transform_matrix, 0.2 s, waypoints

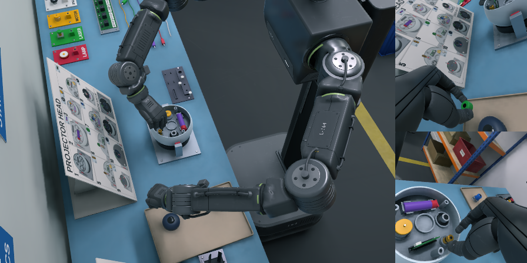R 508 25 118, 0 0 -100, -59 81 0, 7, tips 13 25 105, 13 53 106, 5 37 56, -8 35 50, -18 34 45. L 552 274 89, 0 1 -100, -58 81 0, 4, tips 12 -27 105, 13 -51 106, 5 -37 56, -8 -34 51, -17 -33 46. Base. Camera 598 774 1202, -15 -53 -83, -96 28 0
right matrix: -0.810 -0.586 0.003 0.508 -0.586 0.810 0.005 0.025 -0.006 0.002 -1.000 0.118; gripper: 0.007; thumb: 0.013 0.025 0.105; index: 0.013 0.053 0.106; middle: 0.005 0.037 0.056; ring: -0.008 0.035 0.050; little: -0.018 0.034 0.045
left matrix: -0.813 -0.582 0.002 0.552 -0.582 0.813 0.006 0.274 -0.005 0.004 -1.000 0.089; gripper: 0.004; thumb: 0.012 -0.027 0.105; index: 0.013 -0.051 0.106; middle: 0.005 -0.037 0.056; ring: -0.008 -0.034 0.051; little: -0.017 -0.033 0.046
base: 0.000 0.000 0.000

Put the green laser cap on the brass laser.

right matrix: -0.858 -0.513 0.003 0.516 -0.513 0.858 0.004 -0.029 -0.004 0.002 -1.000 0.140; gripper: 0.027; thumb: 0.012 0.010 0.104; index: 0.012 0.068 0.105; middle: 0.005 0.038 0.059; ring: -0.008 0.033 0.053; little: -0.018 0.032 0.047
left matrix: -0.815 -0.580 -0.002 0.537 -0.580 0.815 0.000 0.199 0.002 0.001 -1.000 0.111; gripper: 0.000; thumb: 0.013 -0.035 0.103; index: 0.014 -0.043 0.104; ring: -0.008 -0.035 0.049; little: -0.017 -0.034 0.045
